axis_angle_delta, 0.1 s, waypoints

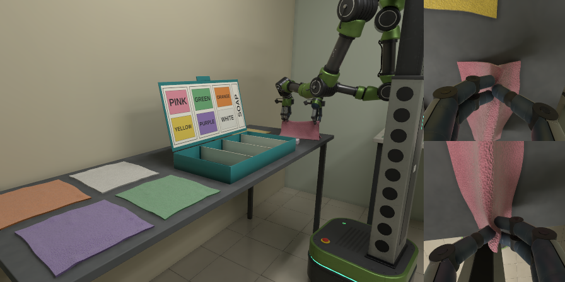R 358 -67 101, 0 -2 -100, 8 -100 2, 0, tips 0 -6 141, 12 8 144, -12 8 144. L 550 -52 100, 0 1 -100, 8 -100 -1, 0, tips 0 5 141, 12 -8 145, -12 -7 144. Base. Camera -414 1591 399, 69 -69 -23, -71 -71 0

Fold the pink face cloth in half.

right position: 0.2 -1.6 4.3; rotation: -0.72 0.69 -0.05 0.3; gripper: 0.1; thumb: 0.0 1.9 -1.2; index: 0.0 -1.7 -0.8; middle: 0.0 -1.7 -0.8
left position: 0.2 -1.6 4.4; rotation: 0.19 0.93 0.32 0.1; gripper: 0.0; thumb: 0.0 -2.0 -1.2; index: 0.0 1.9 -0.9; middle: 0.0 1.8 -0.9
base: 0.0 0.0 0.0
